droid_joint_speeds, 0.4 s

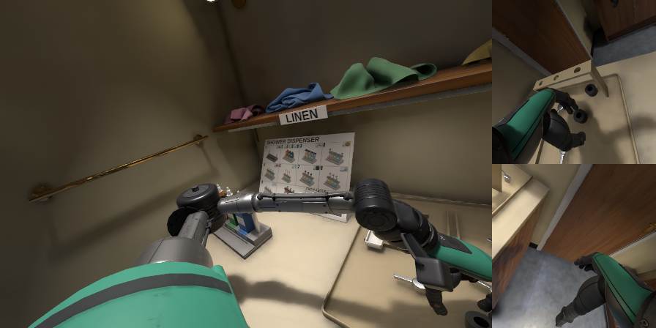R joints 37 54 -10 144 47 -101 46, 448 -217 94, 0 0 -100, 100 1 0, 96, tips 15 -12 123, 21 106 124, 4 106 125, -13 107 122, -28 104 102. L joints 101 77 -85 129 78 -54 17, 490 183 58, 0 0 -100, -79 62 0, 45, tips 15 -17 124, 24 -77 125, 6 -76 125, -10 -40 66, -21 -40 59. Torso joints 121. Base. Head 67 9. Camera 177 86 437, 32 91 -27, 88 -39 -27

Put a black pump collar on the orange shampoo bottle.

[-0.01, 0.00, 0.00, 0.00, -0.01, 0.01, 0.00, 0.00, 0.000, 0.000, 0.000, 0.000, 0.000, 0.000, 0.000, 0.000, 0.000, 0.000, 0.000, 0.000, 0.000, 0.000, 0.000, -0.01, -0.21, -0.22, -0.19, -0.19, 0.17, 0.08, 0.53, 0.000, 0.000, 0.000, 0.000, 0.000, 0.000, 0.000, 0.000, 0.000, 0.000, 0.000, 0.000, 0.000, 0.000, 0.000, 0.002, 0.000, 0.000, 0.000, 0.00, 0.00]
